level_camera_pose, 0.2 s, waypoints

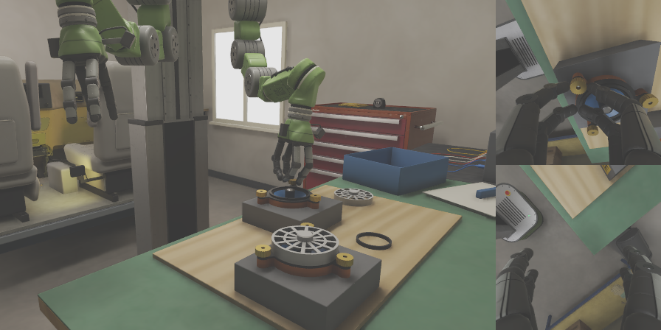R -272 67 657, 13 99 -9, 17 -11 -98, 126, tips 18 -74 147, 18 74 147, -18 74 147, -18 -74 147. L 106 250 906, -15 99 -8, 50 0 -86, 25, tips 18 20 147, 18 -20 147, -18 -9 143, -18 10 143. Base. Camera 351, 0 23 97, 100 -1 0
R432517414513599491517489402126t500500500i500500500m500500500r500500500 L527562477485599492550500414025t500500500i500500500m500500500r500500500 B500500500

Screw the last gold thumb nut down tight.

L528562475492599485587500451029t500502500i500497500m500489503r500510503
